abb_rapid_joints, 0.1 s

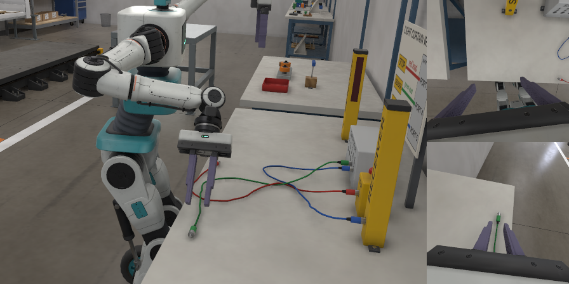R joints 104 113 -117 119 -140 93 108, 226 -674 60, -9 -64 -76, -99 13 0, 32. L joints 132 28 -103 90 -53 98 -120, 423 122 326, 0 0 -100, 0 -100 0, 128. Torso joints 361. Base. Camera 239 -1685 573, 1 94 -34, 100 0 5
T_ROB_R: MoveAbsJ [104.3,112.6,-117.2,119.0,-140.0,93.0,108.4], vmax, fine, tool0;
T_ROB_R: g_MoveTo 32.3;
T_ROB_L: MoveAbsJ [132.2,28.3,-103.3,90.3,-53.3,97.8,-119.8], vmax, fine, tool0;
T_ROB_L: g_MoveTo 128.0;
Set_torso [361.5];
Set_base [0.0,0.0,0.0];

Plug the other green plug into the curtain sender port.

T_ROB_R: MoveAbsJ [104.0,112.4,-117.7,118.7,-140.3,92.5,108.8], vmax, fine, tool0;
T_ROB_L: MoveAbsJ [132.2,28.2,-103.3,90.2,-53.3,97.8,-119.8], vmax, fine, tool0;
